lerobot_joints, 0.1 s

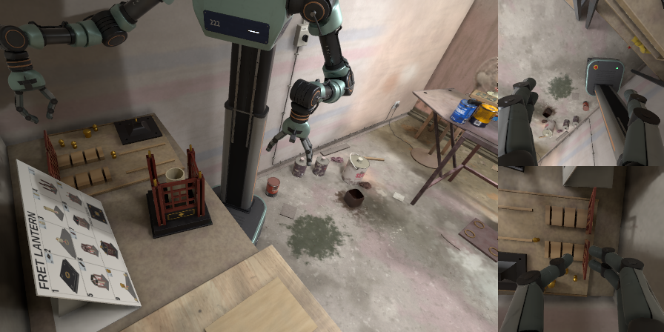R joints 21 46 74 54 -94 21, 516 -512 1100, 14 17 -97, 85 -52 3, 23, tips 0 -21 146, 12 19 147, -12 19 147. L joints -26 26 137 25 -107 110, 269 285 1056, 0 0 -100, 0 -100 0, 126, tips 0 75 145, 12 -74 147, -12 -74 147. Torso joints 945. Base. Camera 1055 341 1669, -72 -18 -67, -33 94 11
{"right_j1.pos": 21.0, "right_j2.pos": 46.1, "right_j3.pos": 74.3, "right_j4.pos": 54.4, "right_j5.pos": -93.7, "right_j6.pos": 21.2, "right_grip.pos": 18, "right_thumb_x.pos": 0.0, "right_thumb_y.pos": -20.6, "right_thumb_z.pos": 145.6, "right_index_x.pos": 11.5, "right_index_y.pos": 19.5, "right_index_z.pos": 146.9, "right_middle_x.pos": -11.5, "right_middle_y.pos": 19.2, "right_middle_z.pos": 146.6, "left_j1.pos": -25.5, "left_j2.pos": 26.2, "left_j3.pos": 137.1, "left_j4.pos": 24.7, "left_j5.pos": -107.5, "left_j6.pos": 109.7, "left_grip.pos": 100, "left_thumb_x.pos": 0.0, "left_thumb_y.pos": 75.1, "left_thumb_z.pos": 145.4, "left_index_x.pos": 11.5, "left_index_y.pos": -74.1, "left_index_z.pos": 146.5, "left_middle_x.pos": -11.5, "left_middle_y.pos": -74.1, "left_middle_z.pos": 146.5, "t1.pos": 944.8, "forward.pos": 0.0, "left.pos": 0.0, "turn_left.pos": 0.0}

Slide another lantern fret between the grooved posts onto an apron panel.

{"right_j1.pos": 21.1, "right_j2.pos": 46.0, "right_j3.pos": 74.4, "right_j4.pos": 54.3, "right_j5.pos": -93.8, "right_j6.pos": 21.2, "right_grip.pos": 18, "right_thumb_x.pos": 0.0, "right_thumb_y.pos": -20.7, "right_thumb_z.pos": 145.6, "right_index_x.pos": 11.5, "right_index_y.pos": 19.4, "right_index_z.pos": 147.0, "right_middle_x.pos": -11.5, "right_middle_y.pos": 19.3, "right_middle_z.pos": 146.6, "left_j1.pos": -25.6, "left_j2.pos": 26.5, "left_j3.pos": 137.0, "left_j4.pos": 24.9, "left_j5.pos": -107.3, "left_j6.pos": 109.8, "left_grip.pos": 100, "left_thumb_x.pos": 0.0, "left_thumb_y.pos": 75.2, "left_thumb_z.pos": 145.4, "left_index_x.pos": 11.5, "left_index_y.pos": -74.1, "left_index_z.pos": 146.5, "left_middle_x.pos": -11.5, "left_middle_y.pos": -74.1, "left_middle_z.pos": 146.5, "t1.pos": 944.8, "forward.pos": 1.4, "left.pos": 0.6, "turn_left.pos": -0.8}
